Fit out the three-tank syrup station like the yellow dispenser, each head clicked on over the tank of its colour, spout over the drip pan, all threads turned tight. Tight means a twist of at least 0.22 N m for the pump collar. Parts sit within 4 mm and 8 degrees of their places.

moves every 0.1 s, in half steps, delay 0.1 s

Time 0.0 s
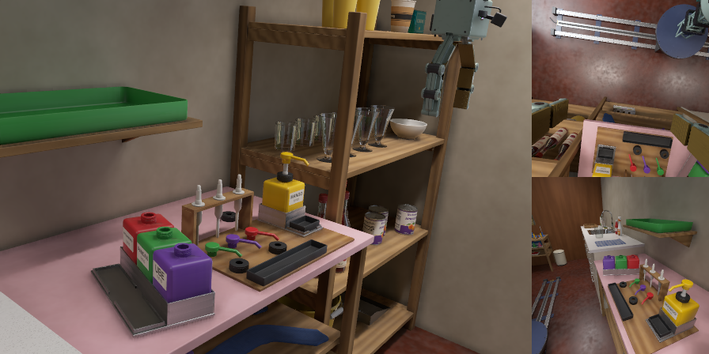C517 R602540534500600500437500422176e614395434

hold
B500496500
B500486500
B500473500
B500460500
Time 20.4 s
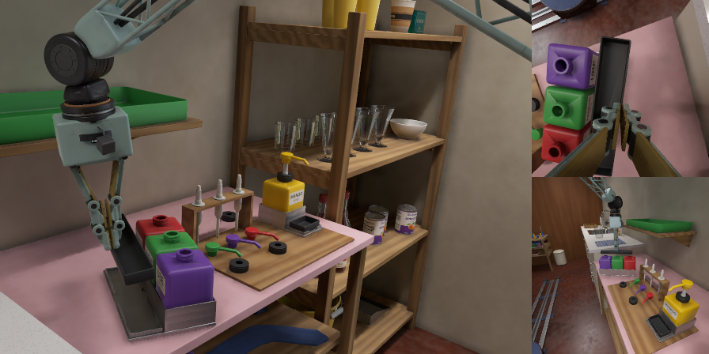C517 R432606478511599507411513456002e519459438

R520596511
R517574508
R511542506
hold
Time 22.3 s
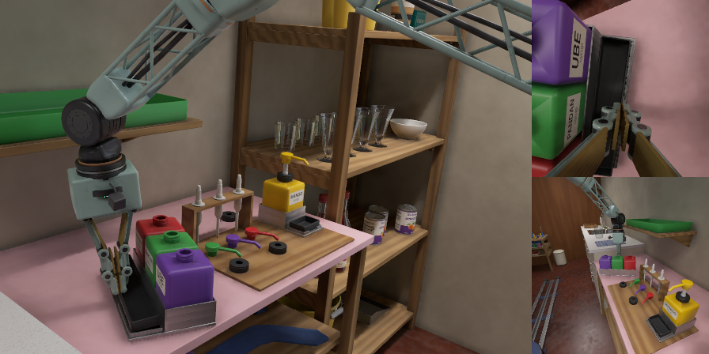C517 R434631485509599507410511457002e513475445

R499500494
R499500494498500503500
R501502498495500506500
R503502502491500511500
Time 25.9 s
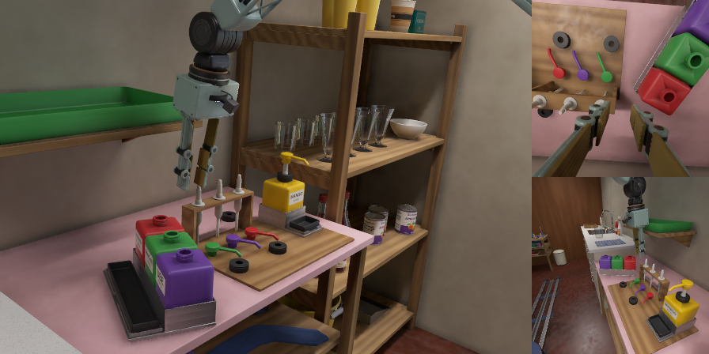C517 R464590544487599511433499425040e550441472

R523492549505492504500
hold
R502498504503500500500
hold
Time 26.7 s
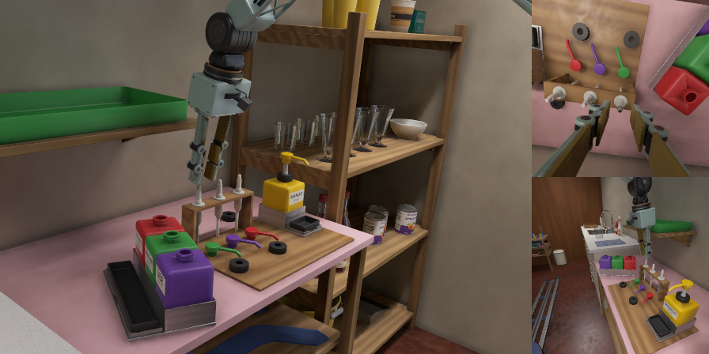C517 R468593553485598512437500422040e553443479

R492548507
R493536505
R495530503
R499516502
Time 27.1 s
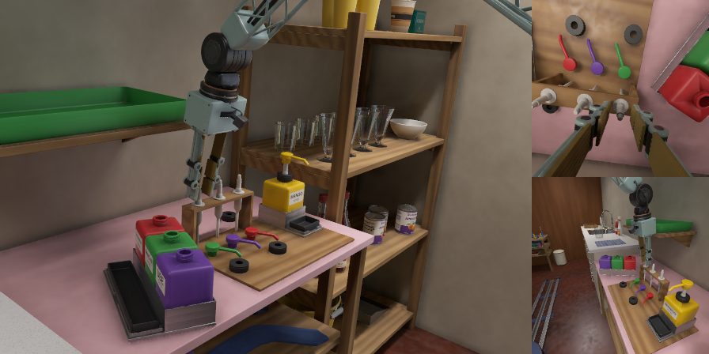C517 R466602554485598512437500422040e550449481

hold
R500500500
hold
hold
hold
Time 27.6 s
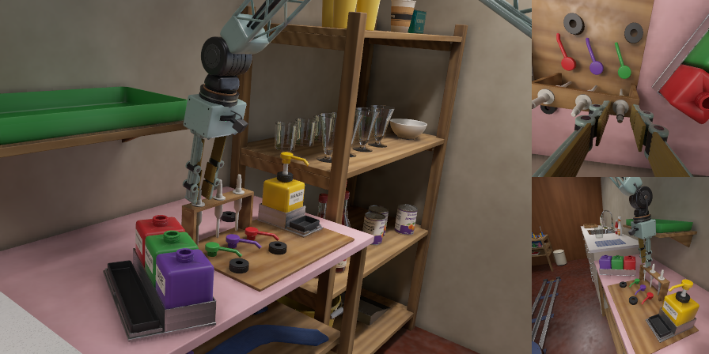C517 R466603554485598512437500422040e550449481

R500500500500500500460
hold
hold
hold
hold
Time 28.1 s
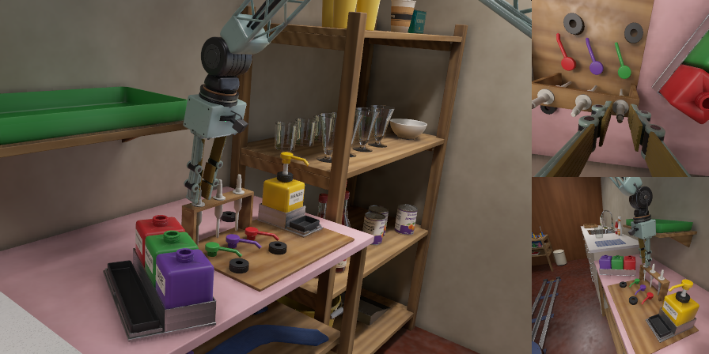C517 R466603554485598512437500422026e550449481

hold
hold
hold
R500480500
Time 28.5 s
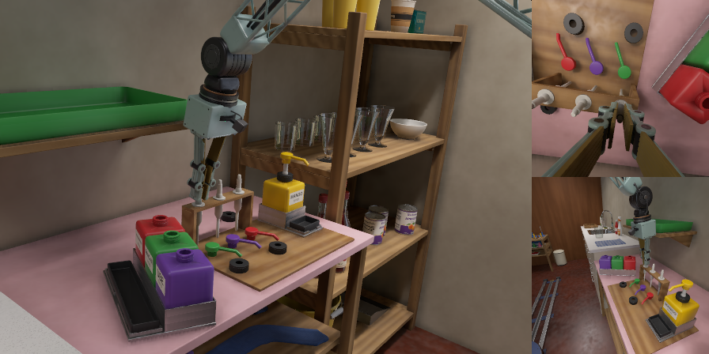C517 R466603554485598512437500422011e550449481

R500448500
R501416498
R500402500
R500396500
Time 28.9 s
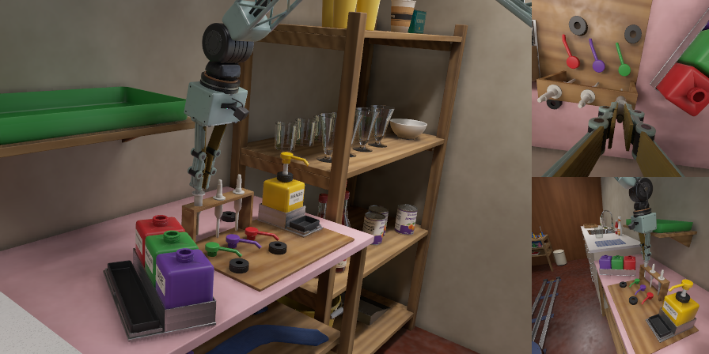C517 R466593554484598513437500422011e553444479

R501392498
R500404487
R499428466
R502458437
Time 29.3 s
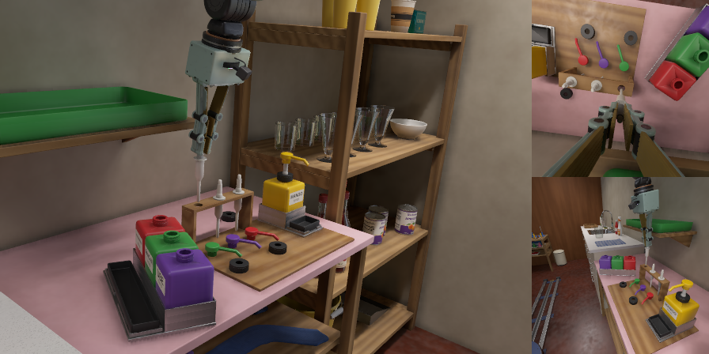C517 R466569553484598513437500422011e559431472

R503480410
R504494396
R505500391
R505500391
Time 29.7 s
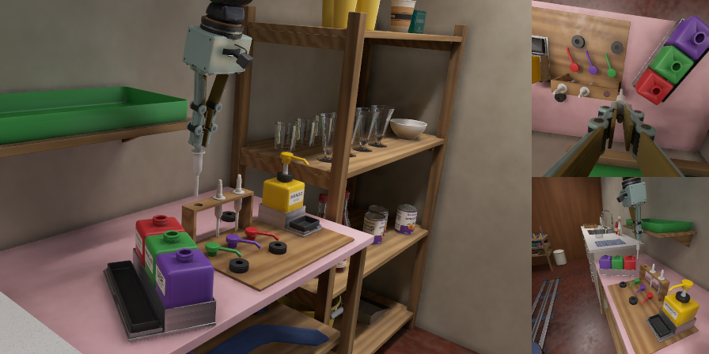C517 R467565536484598514437500422011e561423462

R504500393
R505500391
R504500393
R504498393
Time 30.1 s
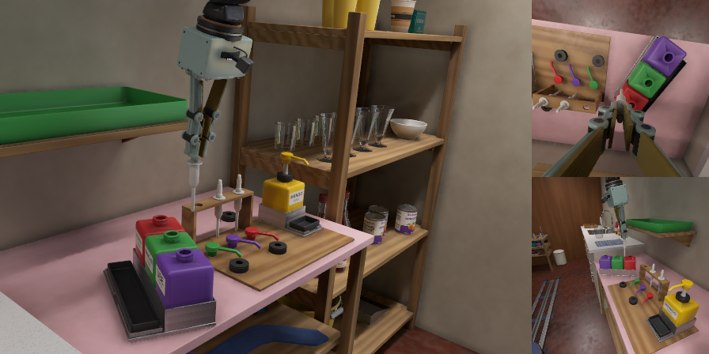C517 R468565513484598514437501422011e563414449

R504498393
R504500393
R504500396
R503506416
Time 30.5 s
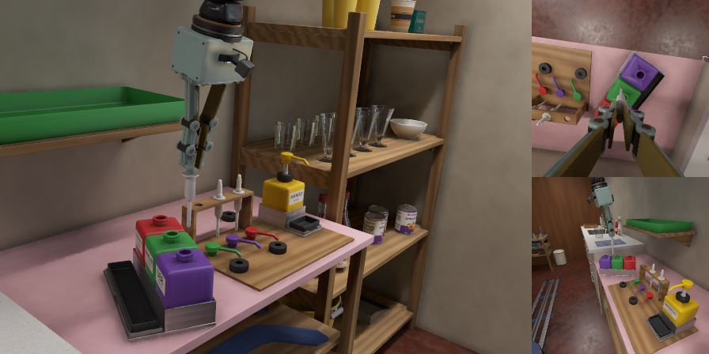C517 R469564490484598514437501422011e564408436

R504516444
R501522473
R499514492
hold
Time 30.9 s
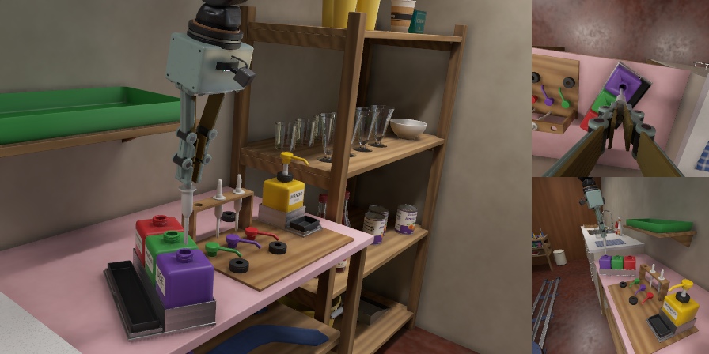C517 R470568476485598513437501422011e563406430

hold
hold
hold
R500520500
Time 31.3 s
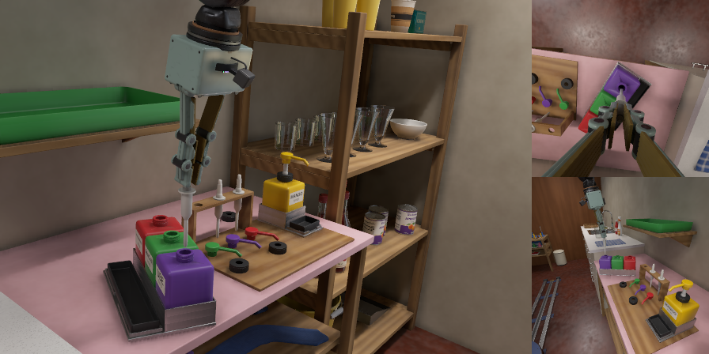C517 R469567476485598512437500422011e563406430

R500542500
R498560499
R500564500
R500562500
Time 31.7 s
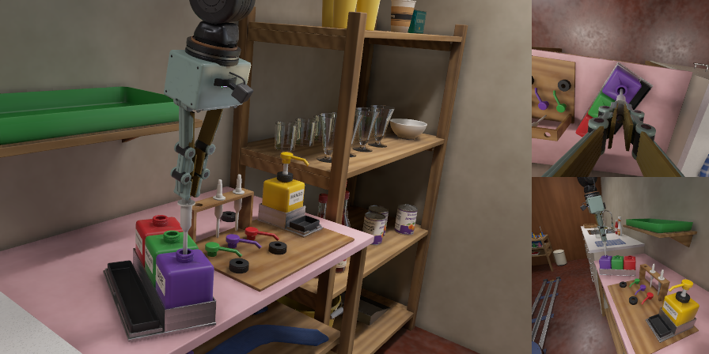C517 R469575476485598512437500422011e559410432

R500556500
R501546498
R500544500
R501544498
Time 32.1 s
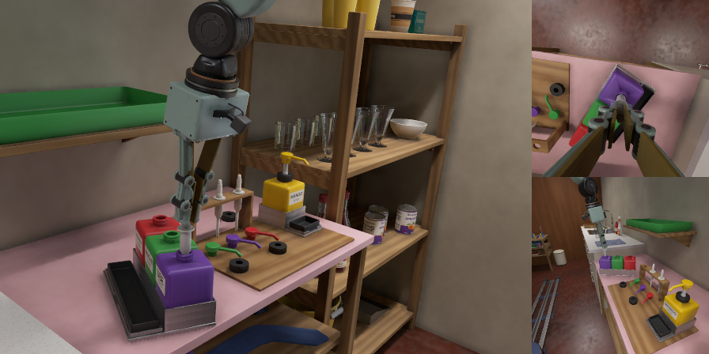C517 R469589476485598512437500422011e552417435

R500542500
R500536500
R502528501
R502514501
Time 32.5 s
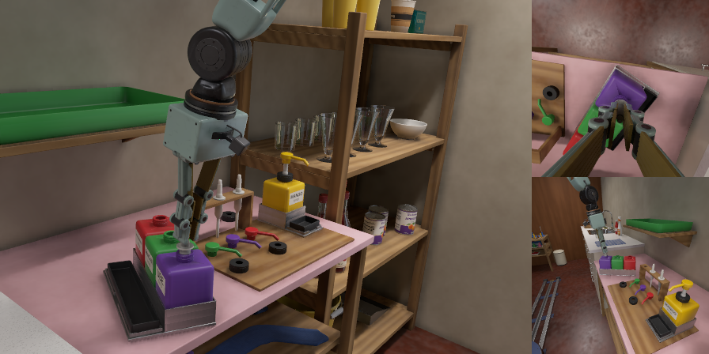C517 R469597476485598512437500422011e548421437

R501502498
hold
R500500500
R500500500500500500529
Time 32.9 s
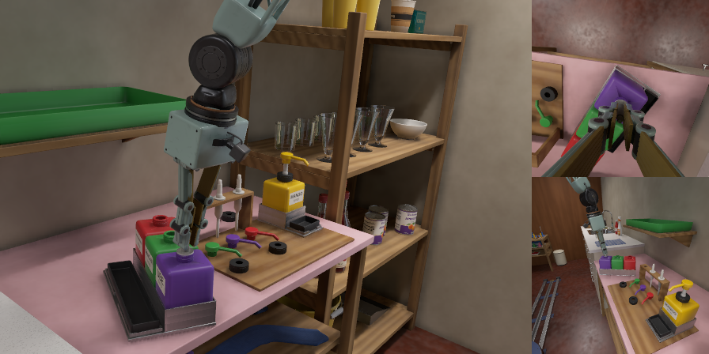C517 R469598476484598513437500422011e548421437

hold
hold
hold
hold
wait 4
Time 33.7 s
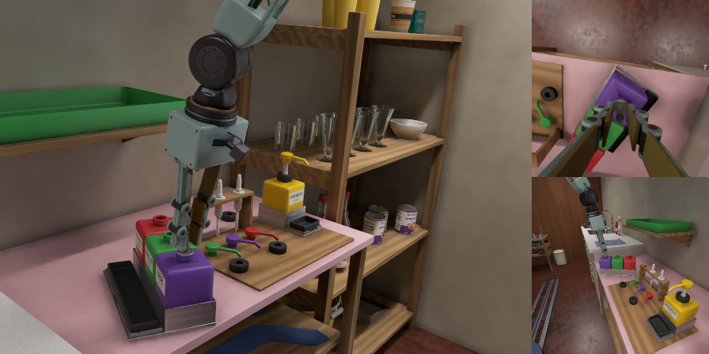C517 R469598476484598513437500422040e548421437

hold
R500496500
R499472502
R499446504
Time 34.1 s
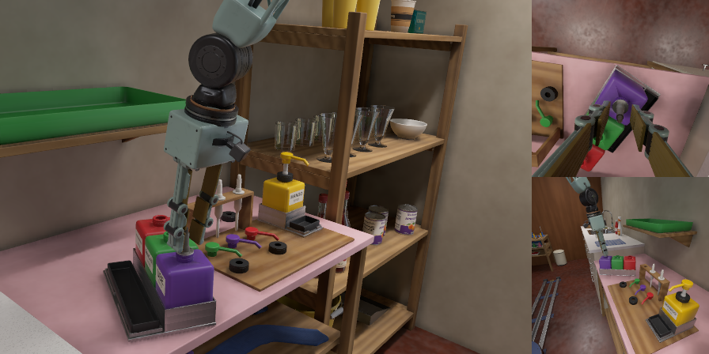C517 R469597476485598513437500422040e548421437

R504436521
R506446543
R509470572
R512490591
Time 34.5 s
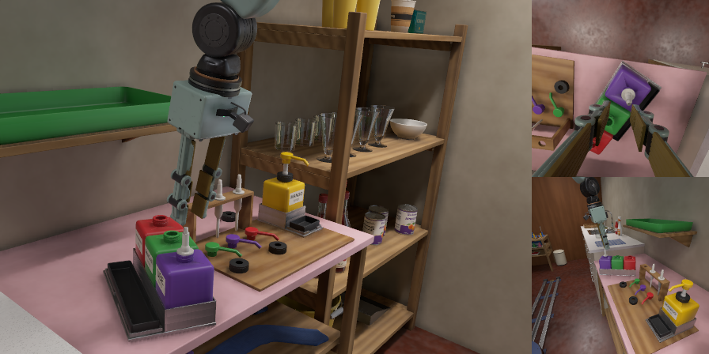C517 R471585485484598513437500422040e555415439

R512504604
R512506607
R512504604
R513506605
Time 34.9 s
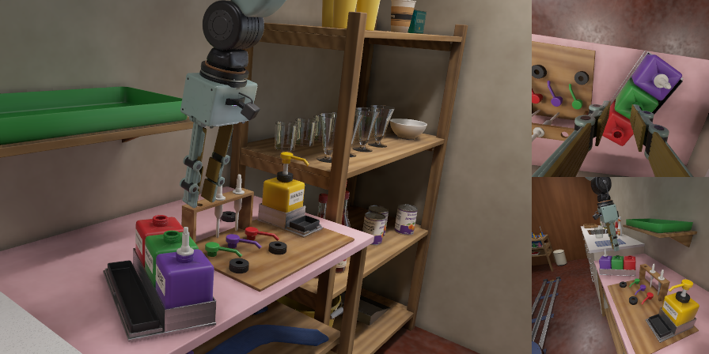C517 R473585507485598511437499422040e557420452

R513508605
R513506605
R512506604
R512506604
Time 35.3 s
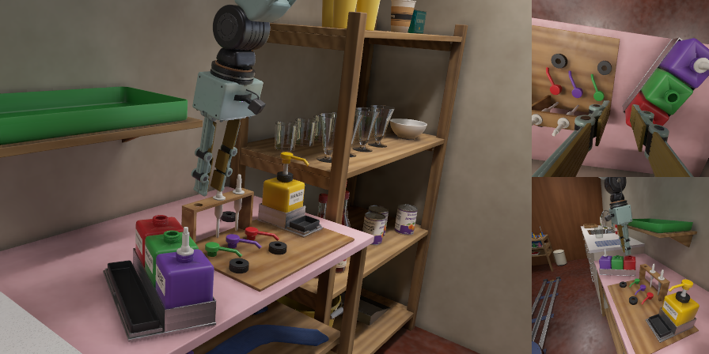C517 R476587530485598511437499422040e559427465

R513506602
R513506605
R513506605
R511506601
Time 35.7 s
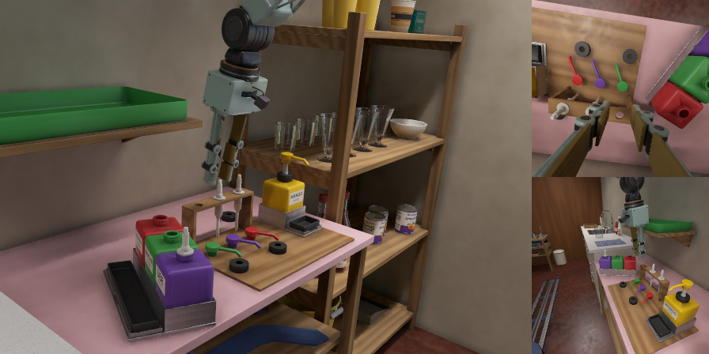C517 R479588552485598511437499422040e561435478

R510506587
R508504570
R506504541
R502502514
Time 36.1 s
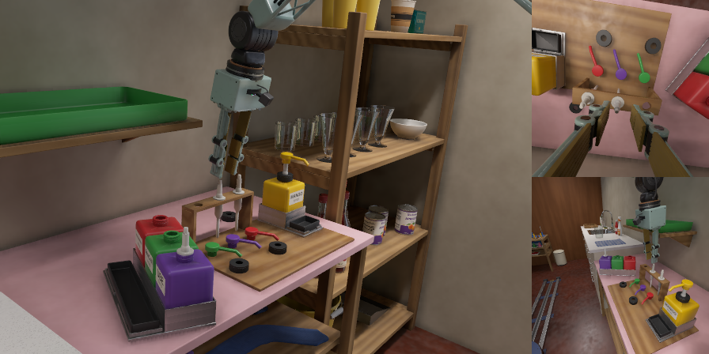C517 R480589567485598511437499422040e562442486

hold
hold
hold
hold
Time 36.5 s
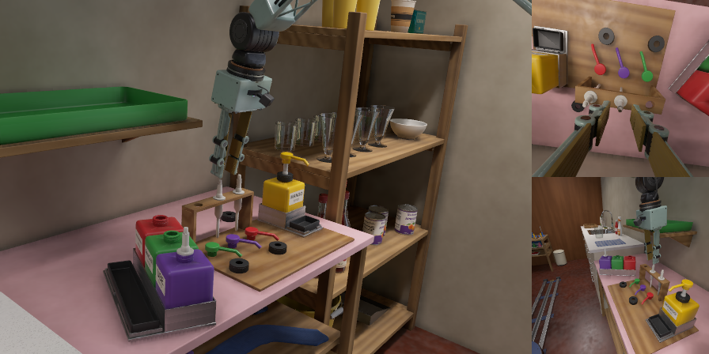C517 R480589567485598512437500422040e562441486

R496520502
R492544507
R491556508
R493548505
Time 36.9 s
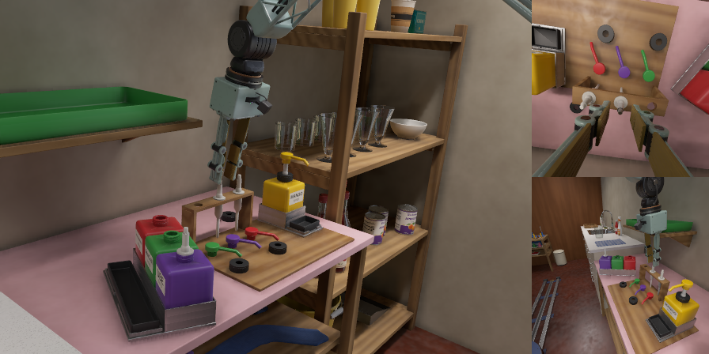C517 R479595568485598512437500422040e560444487

R495534503
R495530503
R496518502
R500504500
